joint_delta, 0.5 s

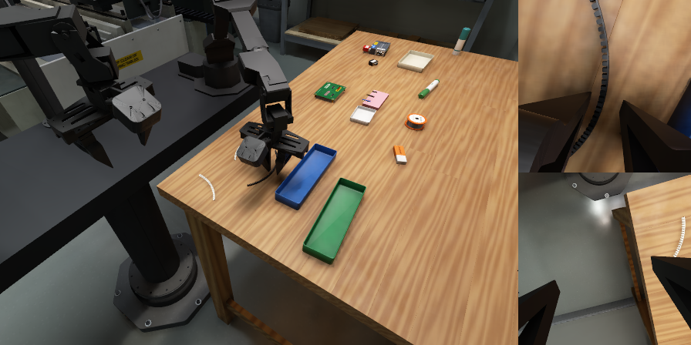R joints 53 24 63 3 93 54, 339 -82 173, -3 4 -100, 1 100 4, 66. L joints 36 39 68 0 72 -49, 481 162 12, 0 -1 -100, 100 9 0, 22. Camera 750 -260 493, -42 58 -70, 82 58 -2

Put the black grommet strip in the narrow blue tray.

L500500500498507506478
